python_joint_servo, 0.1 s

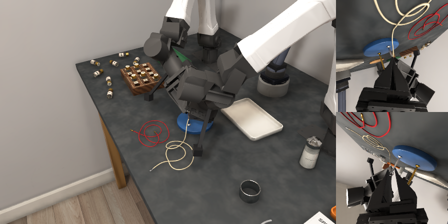R joints 33 12 125 2 38 -86, 356 18 60, -9 88 -47, -69 -40 -61, 15. L joints 25 9 120 31 41 -101, 354 52 55, -12 -78 -62, 74 -49 47, 0. Camera 669 605 556, -32 -73 -60, -90 44 -6
right.servo_j([0.575, 0.204, 2.189, 0.042, 0.672, -1.501])
right.gripper.move(0.015)
left.servo_j([0.439, 0.157, 2.096, 0.543, 0.717, -1.765])
left.gripper.move(0.000)

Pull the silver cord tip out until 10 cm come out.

pass
